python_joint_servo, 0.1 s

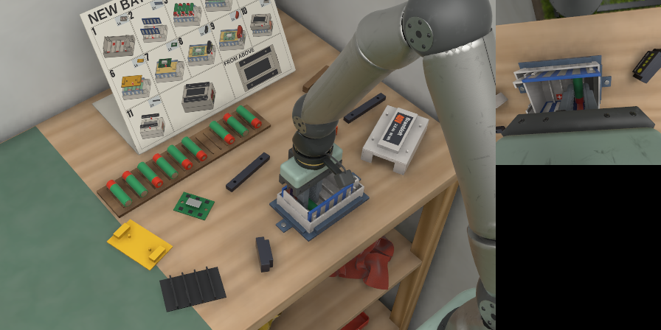R joints 5 31 3 123 -3 27 0, 460 -20 33, 0 0 -100, -1 100 0, 17. Torso joints 525. Base. Camera -104 582 1065, 51 -41 -75, -63 -78 0
arm.servo_j([0.082, 0.541, 0.044, 2.141, -0.061, 0.466, 0.005])
arm.gripper.move(0.017)
torso.move(0.525)
base.move(0.000, 0.000, 0.000)

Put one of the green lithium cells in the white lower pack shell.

arm.gripper.move(0.027)
